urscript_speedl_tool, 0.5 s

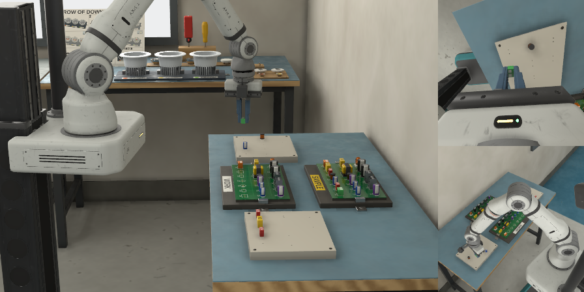R 72 587 2194, 0 100 1, 99 0 -15, 12. Base. Camera 680, 0 29 96, 100 1 0

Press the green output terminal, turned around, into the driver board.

speedl(in_tool([-0.218, 0.037, -0.004, 0.00, 0.00, 1.36]), a=5)
rq_move(255)
set_base([0.000, 0.000, 0.000])
